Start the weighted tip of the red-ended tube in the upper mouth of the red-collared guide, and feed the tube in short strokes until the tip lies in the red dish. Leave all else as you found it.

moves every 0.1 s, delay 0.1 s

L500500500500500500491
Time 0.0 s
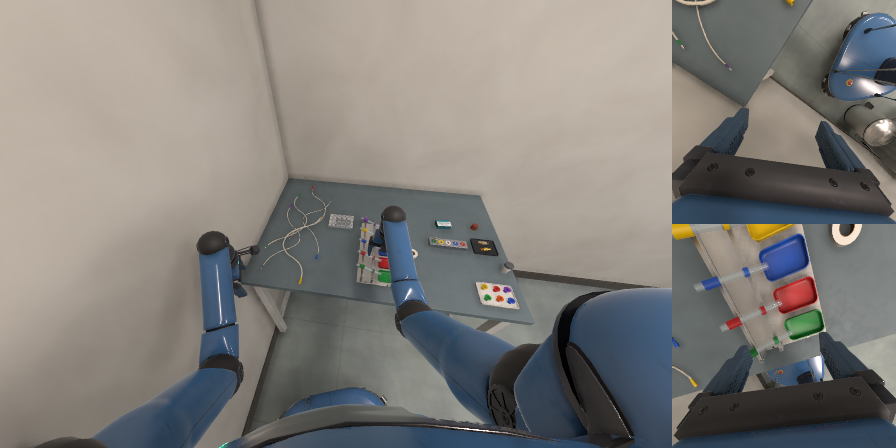C548 R547692377500600501595500470094e550644298 L417684344502600504530503405094e436649269

R500500501502500500500 L501500499501504502500
R500501503506500500500 L502500498504511505476
R500500504510500500500 L503500497506519508500
R500499504514500501500 L504501496508524511473
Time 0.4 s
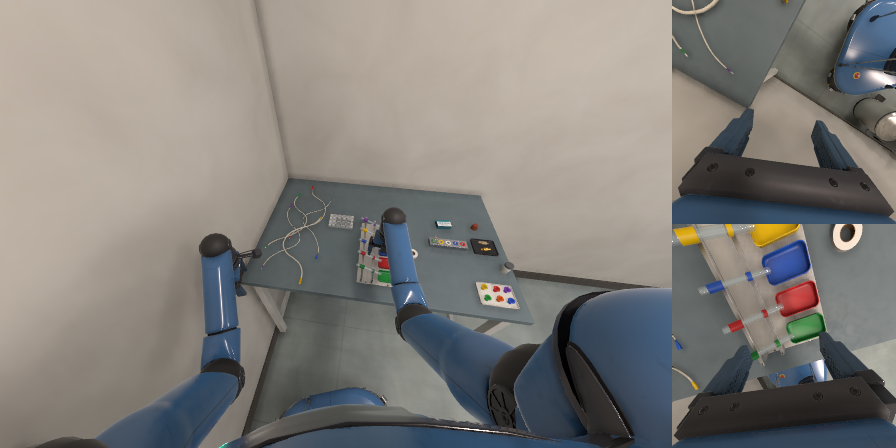C548 R547693378500600507595502470094e550645296 L418684344497600508518508402074e437650266

R500497504515500501500 L504502496509527513500
R500495504515500500500 L504504498509528513483
R499492505515500500500 L505505500508527512500
R499491504515500501500 L504507501508527512483
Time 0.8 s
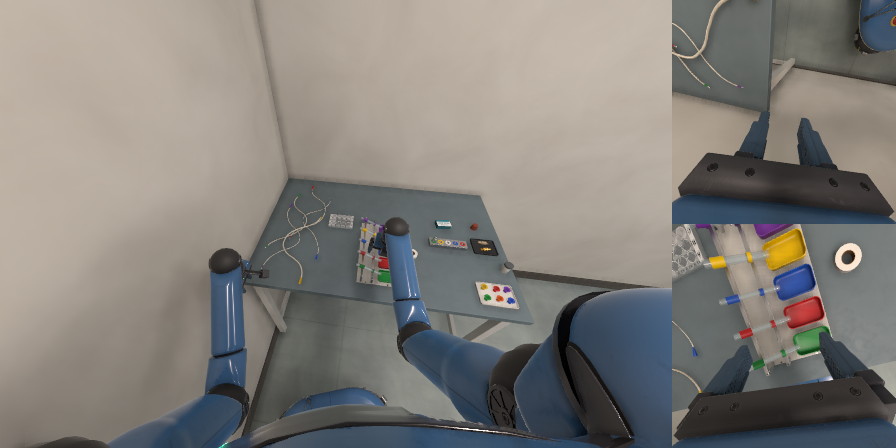C548 R547691381499596529595509471094e550650287 L419685343485596524474520405039e441654256

R500488502515500501500 L504507503509527512500
R500486501515500500500 L504507504509527512491
R500483500516500500500 L504507504509528513500
R500481498515500501500 L504507504509528513500
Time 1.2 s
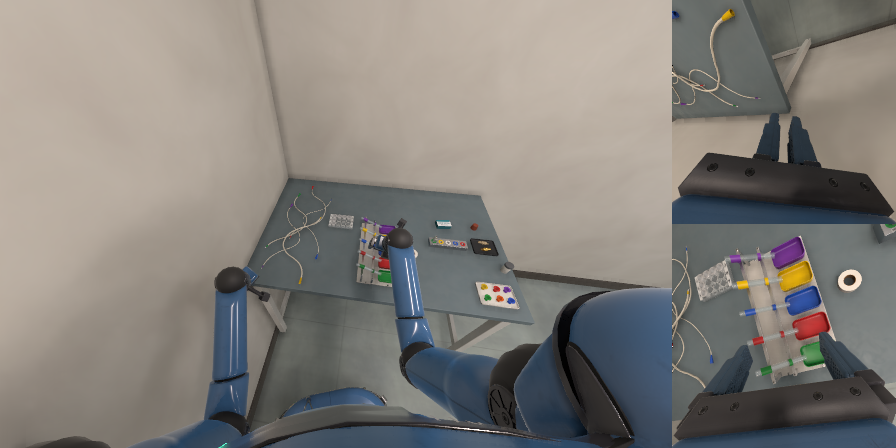C548 R547685381499587550595517474094e550654276 L421688344482588543435522428016e443656244

R500479497515500501500 L503507504509527512500
R500477497515500500500 L503507505509527512500
R500475495515500500500 L504507505509528512500
R500473493515500501500 L504507505509528512500
